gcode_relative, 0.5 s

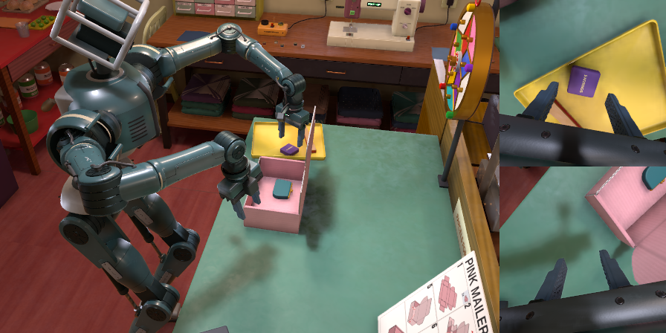R 475 -214 1022, 18 14 -97, 50 84 22, 50. L 529 274 921, 0 2 -100, -84 54 1, 71. Base. Camera 658 -1124 1848, -15 78 -60, 98 19 -1

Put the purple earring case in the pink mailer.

T2 G91 G1 X-1.3 Y-0.4 Z-36.2 A0.1 B-0.3 C-0.1 S65.8
